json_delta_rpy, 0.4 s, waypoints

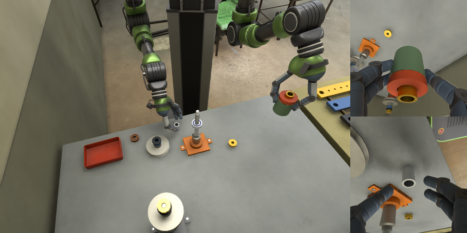R 426 -14 55, 5 41 -91, -99 12 0, 47, tips 0 -33 145, 12 32 146, -12 32 146. L 473 351 282, 32 -21 -93, 56 83 0, 40, tips 0 29 145, 12 -29 146, -12 -28 146. Base. Camera 951 104 776, -61 -14 -78, -15 99 -6

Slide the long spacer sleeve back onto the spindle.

{"right": {"position": {"x": -0.1, "y": -0.6, "z": -29.6}, "grip": 0.31, "thumb": {"thumb_x": 0.0, "thumb_y": 4.9, "thumb_z": 0.0}, "index": {"index_x": 0.0, "index_y": -3.0, "index_z": 0.0}, "middle": {"middle_x": 0.0, "middle_y": -4.2, "middle_z": 0.5}}, "left": {"position": {"x": -0.4, "y": 0.0, "z": 1.5}, "grip": 0.20, "thumb": {"thumb_x": 0.0, "thumb_y": -34.0, "thumb_z": -14.0}, "index": {"index_x": 0.0, "index_y": 30.8, "index_z": -12.8}, "middle": {"middle_x": 0.0, "middle_y": 27.9, "middle_z": -10.0}}, "base": {"forward": -0.1, "left": 0.0, "turn_left": 0.0}}
